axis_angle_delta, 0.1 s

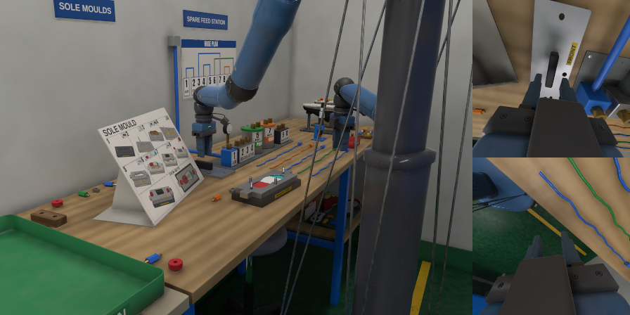R 335 -260 113, 1 -1 -100, 99 -17 1, 38. L 623 176 77, -1 0 -100, 46 -89 -1, 37. Base. Camera -734 845 477, 83 -50 -27, -51 -86 1

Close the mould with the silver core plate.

right position: -0.1 0.0 0.0; rotation: -0.13 0.00 0.99 0.1
left position: 0.5 0.3 -0.8; rotation: 0.38 -0.93 -0.02 0.4
base: 0.0 0.0 0.0
